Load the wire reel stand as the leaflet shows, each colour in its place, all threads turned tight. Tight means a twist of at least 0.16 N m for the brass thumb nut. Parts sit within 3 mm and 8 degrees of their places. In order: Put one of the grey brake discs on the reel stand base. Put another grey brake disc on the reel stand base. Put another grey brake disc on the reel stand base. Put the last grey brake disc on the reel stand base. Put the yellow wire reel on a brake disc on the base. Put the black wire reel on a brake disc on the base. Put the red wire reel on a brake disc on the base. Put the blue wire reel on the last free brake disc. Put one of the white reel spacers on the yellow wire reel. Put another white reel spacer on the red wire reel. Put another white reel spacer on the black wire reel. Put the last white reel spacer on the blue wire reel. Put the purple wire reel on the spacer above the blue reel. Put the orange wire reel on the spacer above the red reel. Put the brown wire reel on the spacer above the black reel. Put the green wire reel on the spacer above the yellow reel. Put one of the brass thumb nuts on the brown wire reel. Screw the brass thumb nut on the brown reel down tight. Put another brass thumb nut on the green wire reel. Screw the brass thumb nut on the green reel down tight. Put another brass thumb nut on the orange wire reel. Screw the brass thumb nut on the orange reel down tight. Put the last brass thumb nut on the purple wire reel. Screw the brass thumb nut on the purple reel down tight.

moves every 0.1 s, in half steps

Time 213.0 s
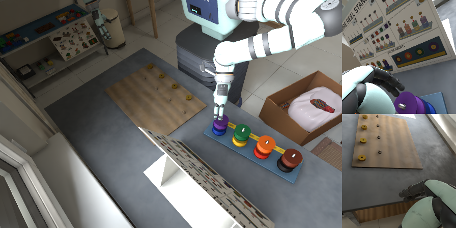C553 R411644507531589533502534406081t513490603i518589604m503590605e428597579 L531654375500600500509500600046t513489605i520431606m505432606e603577388

L432494580500480500500t500497500i500503500m500503500
L436494582500480500500i500504500m500504499
L442496586502480499500t500499500i500502500
L448496588503478500500t500499500i500501500
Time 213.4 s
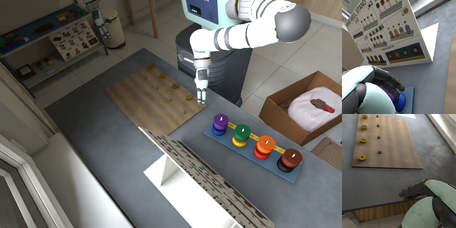C553 R411644507531589533502534406081t513490603i518589604m503590605e428596580 L517654394500600499492501600041t513488605i520434605m505435605e574575382

L455496593503478500500t500494499i500503500m500503500
L462500593500480500500t500499500i500502500m500499501
L472526576500480500500i500501500
L482556553503480500500
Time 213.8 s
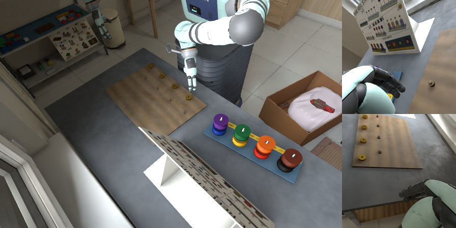C553 R411644507531589533502534406081t513490603i518589604m503590605e428596580 L509658412500600499476501597038t513486605i520436605m505435606e547578386

L495568526503480500500t500501500
L502564506503480500500
L503548500501484502500e481532504
L503528500500490500500e483516508
